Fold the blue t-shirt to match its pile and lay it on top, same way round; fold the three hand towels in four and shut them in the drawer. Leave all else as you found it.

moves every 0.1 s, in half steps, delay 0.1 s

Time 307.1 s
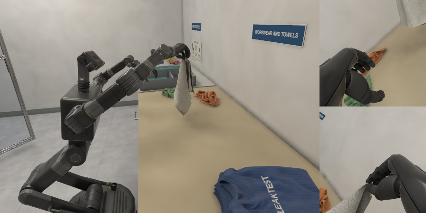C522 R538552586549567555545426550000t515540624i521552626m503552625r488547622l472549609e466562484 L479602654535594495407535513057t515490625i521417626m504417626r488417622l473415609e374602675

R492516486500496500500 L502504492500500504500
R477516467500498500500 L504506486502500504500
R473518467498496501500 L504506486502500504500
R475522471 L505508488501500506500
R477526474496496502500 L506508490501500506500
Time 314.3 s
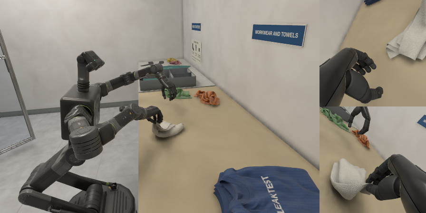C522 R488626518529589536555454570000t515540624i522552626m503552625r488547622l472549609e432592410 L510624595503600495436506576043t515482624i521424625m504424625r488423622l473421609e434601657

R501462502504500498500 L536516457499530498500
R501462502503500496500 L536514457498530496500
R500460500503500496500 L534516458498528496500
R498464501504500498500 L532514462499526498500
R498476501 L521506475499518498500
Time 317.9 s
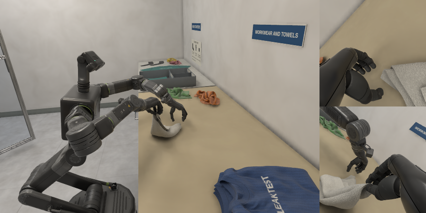C522 R489615518531587539554450568000t515540624i522552626m503552625r488547622l472549609e431588410 L523651565501600500400501501048t515485624i521422625m504422625r488421622l473419609e454602632

L498516496
L498518496499498498500
L498518496
L498518496
L498516496500498500500e503504494
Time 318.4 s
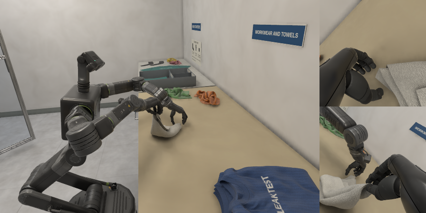C522 R489615518531587539554450568000t515540624i522552626m503552625r488547622l472549609e431588410 L523656564501600500400501500048t515485624i521422625m504422625r488421622l473419609e455605631

L499516498e503502494
L499514498501498497500
L497510499
hold
hold
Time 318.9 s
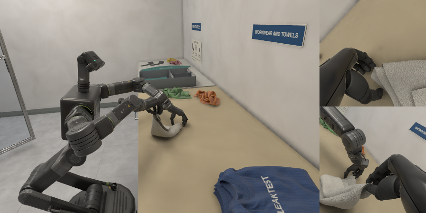C522 R489615518531587539554450568000t515540624i522552626m503552625r488547622l472549609e431588410 L523659563502600500400502499047t514484624i521422625m504422625r488421622l473419609e455606631

hold
L500498500500498500500
L504492498499496498500t501501501
L505488497498494496500
R496496502 L505488497500494496500t501500500
L504494498501496497500
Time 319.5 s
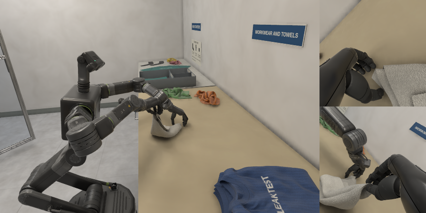C522 R489615518530587539554450568000t515540624i522552626m503552625r488547622l472549609e431588410 L524658562503600500400503495048t515485625i521422625m504422625r488421622l473419609e456605629

L504502498
L504508498500498500500
L502510499500498500500
L500506500500498500500
Lt500499500
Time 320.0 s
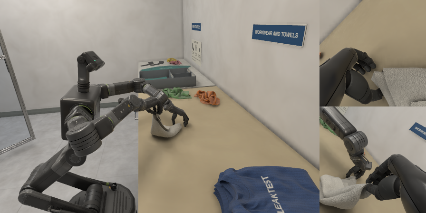C522 R489614518531587539554450568000t515540624i522552626m503552625r488547622l472549609e431588410 L525659562504600500400504493048t515485624i521422625m504422625r488421622l473419609e457606628

hold
hold
L496504502t501495500i500505500m500505500r500505500l500505500
L492504502
L490504503i500505500m500505500r500505500l500505500
L490504503t501496500i500505500m500505500r500505500l500505500
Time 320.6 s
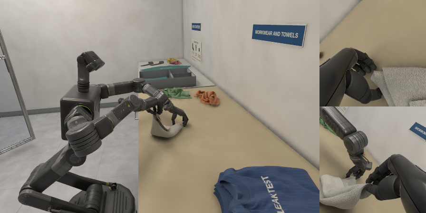C522 R489614518531587539554450568000t515540624i522552626m503552625r488547622l472549609e431588410 L524659561503600500400503493040t514482624i521427625m504427625r488426622l473424609e457606628

L492504502t501496500i500505500m500505500r500505500l500505500
L492504502t501496500i500505500m500505500r500505500l500505500
L489504501t501496500i500505500m500505500r500505500l500505500
L489504501i500505500m500505500r500505500l500505500
L489504501t500497501i500505500m500505500r500505500l500505500
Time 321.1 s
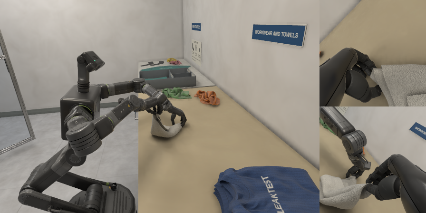C522 R489614518531587539554450568000t515540624i522552626m503552625r488547622l472549609e431588410 L523659561503600500400503493026t515476624i521435625m504434625r488434622l472432609e456606629

L489504501t500497501i500505500m500505500r500505500l500505500
L489504501t500497501i500505500m500505500r500505500l500505500
L490504503t501496500i500505500m500505500r500505500l500505500
L490504503t501496500i500506500m500505500r500506500l500505500
L491504500t500496500i500506500m500505500r500506500l500505500
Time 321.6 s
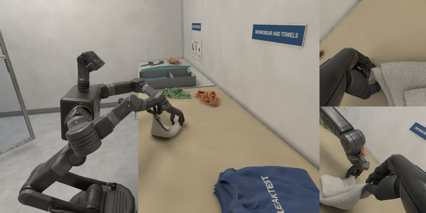C522 R489614518531587539554450568000t515540624i522552626m503552625r488547622l472549609e431588410 L521659561503600500400503493012t515469624i521442626m504442625r488442622l472440609e456606629

L494504501i500506500m500505500r500506500l500505500
Lt500496501i500506500m500505500r500506500l500505500
Li500507499m500506500r500506500l500505500
Lt501495500i499506498m500506499r500505500l500505500
Lt501492499m500507499l501505500
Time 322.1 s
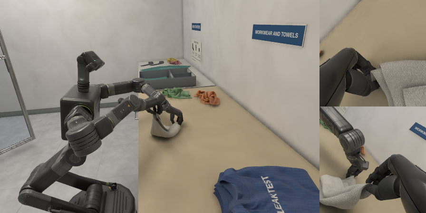C522 R489614518531587539554450568000t515540624i522552626m503552625r488547622l472549609e431588410 L520659561504600500400504493002t515466625i522449626m504449626r488451622l472448609e456606630

Lt500495499i499503499m500501499
Lt502482495i499510497m500504498
Lt504469487i498517492m501507495
Lt505461481i497523489m501510495
Lm501509495
Li496523489
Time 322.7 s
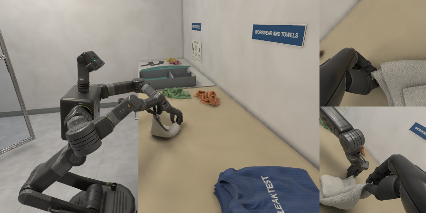C522 R489614518531587539554450568000t515540624i522552626m503552625r488547622l472549609e431588410 L520659561504600500400504493000t515464625i522449626m504453625r488453622l473451609e456606630

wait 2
L499494510
L501484518
L503474521
L501472522
L500472521e492482514
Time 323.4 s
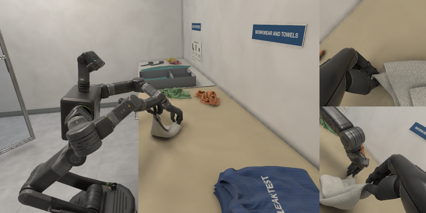C522 R489614518530587539554450568000t515540624i522552626m503552625r488547622l472549609e431588410 L521656564504600500400504493000t515463625i522448626m504452625r488453622l473451609e455605632

L503474521e492482511
L504474520
L502476520
L501484513
hold
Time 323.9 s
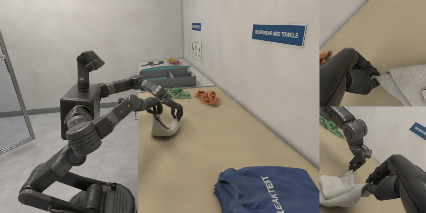C522 R489614518531587539554450568000t515540624i522552626m503552625r488547622l472549609e431588410 L522650569504600500400504493000t515463625i522448626m504452625r488453622l473451609e453601635

hold
hold
hold
hold
hold
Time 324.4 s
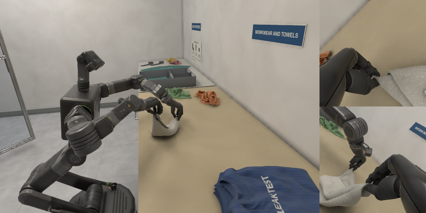C522 R489614518531587539554450568000t515540624i522552626m503552625r488547622l472549609e431588410 L522650569503600501400504493000t514463625i522448626m504452625r488453622l473451609e453601635

hold
hold
hold
hold
hold
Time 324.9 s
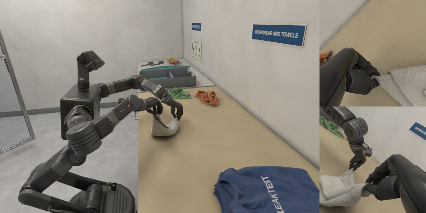C522 R489614518531587539554450568000t515540624i522552626m503552625r488547622l472549609e431588410 L522650569503600501400504493000t514462625i522448626m504452625r488453622l473451609e453601635

hold
hold
hold
hold
hold
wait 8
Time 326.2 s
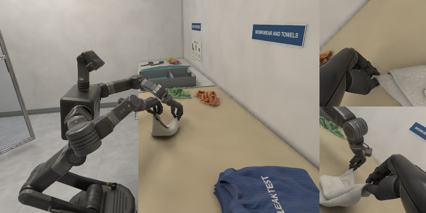C522 R489614518531587539554450568000t515540624i522552626m503552625r488547622l472549609e431588410 L522650569503600501400503493000t514462625i522448626m504452625r488453622l473451609e453601635

hold
hold
hold
hold
hold
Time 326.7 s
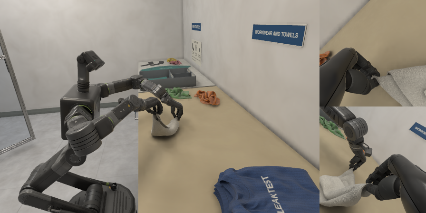C522 R489614518531587539554450568000t515540624i522552626m503552625r488547622l472549609e431588410 L522650569503600501400503493000t514462625i522448626m504452625r488453622l473451609e453601635

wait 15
R498502501 L497476504500500496500
R500506500 L497456506501500493500
R501508502498502501500 L496442509500502491500
R503508501 L496444509500502491500
R503508501497502499500 L499446510500502491500e491474509
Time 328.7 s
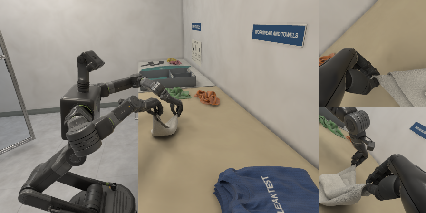C522 R489616518530587539555451568000t515540624i522552626m503552625r488547622l472549609e431588411 L522641570508600501401508494000t514462625i522448626m504452625r488453622l473451609e451598637

R502508499 L498444508501502490500
R500508500498502501500 L498444508501502490500
R500508500 L498446508500502491500
R501508502498502501500 L496446509500500491500
R503508501500504500500 L496446509500500491500
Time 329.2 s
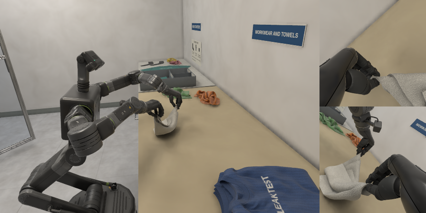C522 R490619518531588537556452568000t515540624i522552626m503552625r488547622l472549609e432589411 L522628572516599501401516496000t514462625i522448626m504452625r488453622l473451609e449592639

R503506501 L498446508500502491500
R500508500498502501500 L498446508500502491500e489474508
R500508500 L498444508501502490500
R500508500498502501500 L496448509501500490500
L497466506
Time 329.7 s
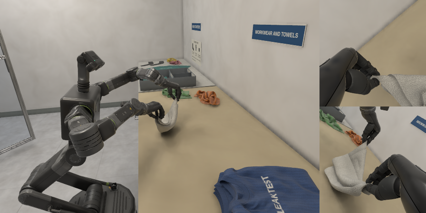C522 R491621517531588536557453567000t514540624i522552626m503552625r488547622l472549609e433590411 L522615574524597501403524497000t514462625i522448626m504452625r488453622l473451609e447586641

hold
hold
L498498501
hold
hold
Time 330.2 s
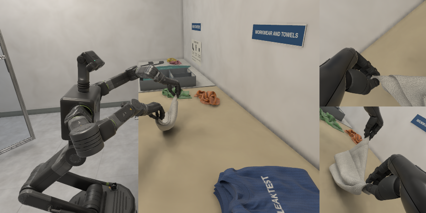C522 R491622517531588536558453567000t514539624i522552626m503552625r488547622l472549609e433590411 L522612574526597501403526496000t514462625i522448626m504452625r488453622l473451609e446586641

R498498501
hold
R497496499t504529485i498482492m501494496r499504500l499504501 L498492501
R494494494500502500500t502507496i499503500m501508500r498517502l497515503 L498482501499502498500
R494492489t501482500i500522500m501521501r498528501l499528502 L496474502500502496500
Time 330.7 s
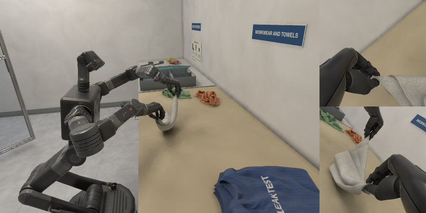C522 R491622517531588536558453566000t514539624i520554626m503554625r487553622l471554610e432590411 L522611574526597501404526497000t514462625i522448626m504452625r488453622l473451609e446585641

R493490488500502500500t501473500i501526499m501525500r500526500l501527499 L496472502500500496500
R493490488500502500500t501471501i500524498m500520500r502516498 L496472502500500496500
R493492488500504500500t500486500i500511499r502508499l502508498 L498474501500500496500
R493494488r501504499l501504499 L496474502500500496500
R492492490t500501500 L496472502
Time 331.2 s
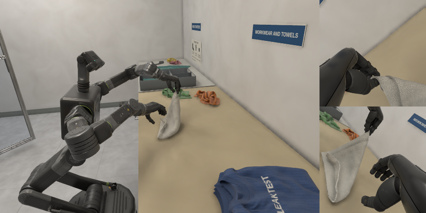C522 R490620513532588535560453565054t515512624i521581625m504580625r488580622l472582609e429591409 L522604574530595501405530497000t514462625i522448626m504452625r488453622l473451609e446583641

R496492489501502502500l500501500 L496464502501500493500
R503492485503506505500 L494450501499502487500
R507494483505506509500 L491438500499506482500e488480507
R509494484505506509500 L492434502499506482500e486476508
R509496484505506509500 L492436502499506482500
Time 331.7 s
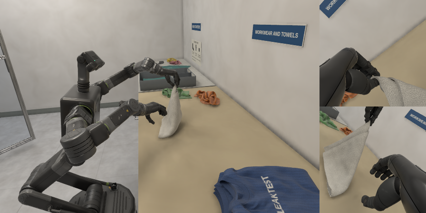C522 R491619509529589536564454561052t515513624i521581625m504581625r488581621l472583609e426593407 L522592574540592500408540499000t514462625i522448626m504452625r488453622l473451609e443579642

R511496483505508509500 L492438502498506483500
R511496483506508511500 L492436502498506483500
R509494484506506511500 L492436502499504482500
R508494482505506509500 L492436502498504480500
R508494482505506509500 L492438502498506480500e486486508
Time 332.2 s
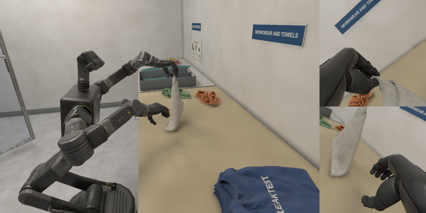C522 R494618505523589539572457555052t515513624i521581625m504581625r488581621l472583609e424594406 L521576574554584497416554503000t514462624i522448626m504452625r488453622l473451609e441576643

R509494484505506509500 L492436502498506483500
R509494484505506509500 L494436501498506483500
R509494484505506509500 L494434501499506482500
R509496484505506509500 L493438504499506482500
R509496484505508509500 L491438505499504482500
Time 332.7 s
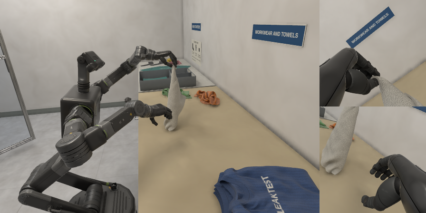C522 R497618500518589542578461549052t515513624i521581625m504581625r488581621l472583609e422596406 L520560574565575493425566507000t514462624i522448626m504452625r488453622l473451609e438573644

R508494482506508511500 L492438502499504482500e489486504
R508494482506506511500 L492436502498506480500
R509494484505506509500 L492436502497506481500
R508498489504504507500 L495452503498504488500
L496476502501502493500
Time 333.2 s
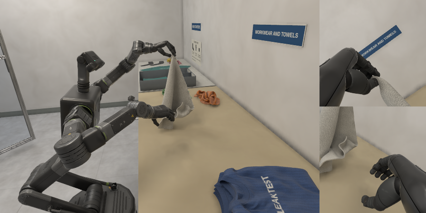C522 R499617496513588545584465543052t515513624i521581625m504581625r488581621l472583609e421596405 L519545574575565489436576509000t514462624i522448626m504452625r488453622l473451609e436570644

hold
R496496502
hold
hold
hold
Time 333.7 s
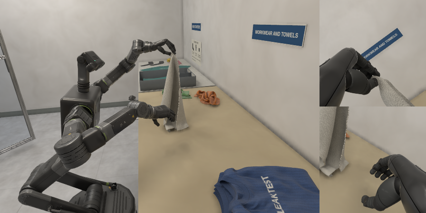C522 R499617496513588546584466543052t515513624i521581625m504581625r488581621l472583609e421596405 L519545574576564489437577509000t514462624i522448626m504452625r488453622l473451609e436570645

hold
hold
hold
hold
hold
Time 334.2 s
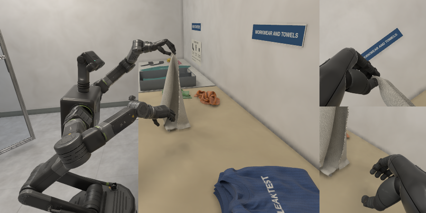C522 R499617496513588546584466543052t515513624i521581625m504581625r488581621l472583609e421596405 L519545574576564489437577509000t514462624i522448626m504452625r488453622l473451609e436570645

hold
hold
hold
hold
hold
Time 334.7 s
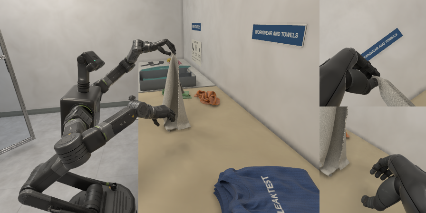C522 R499617496513588546584466543052t515513624i521581625m504581625r488581621l472583609e421596405 L519545574576564489437577509000t514462624i522448626m504452625r488453622l473451609e436570645

hold
hold
hold
hold
hold
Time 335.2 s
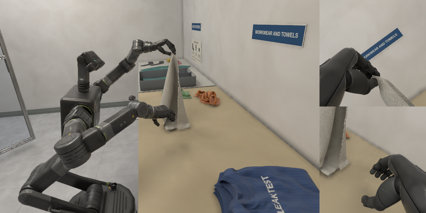C522 R499617496513588546584466543052t515513624i521581625m504581625r488581621l472583609e421596405 L519545574576564489437577509000t514462624i522448626m504452625r488453622l473451609e436570645

hold
hold
hold
hold
hold
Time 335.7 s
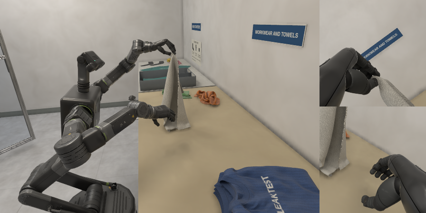C522 R499617496513588546584466543052t515513624i521581625m504581625r488581621l472583609e421596405 L519545574576564489437577509000t514462624i522448626m504452625r488453622l473451609e436570645

hold
hold
hold
hold
hold
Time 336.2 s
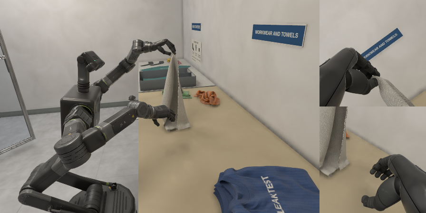C522 R499617496513588546584466543052t515513624i521581625m504581625r488581621l472583609e421596405 L519545574576564489437577509000t514462624i522448626m504452625r488453622l473451609e436570645

hold
hold
hold
hold
hold
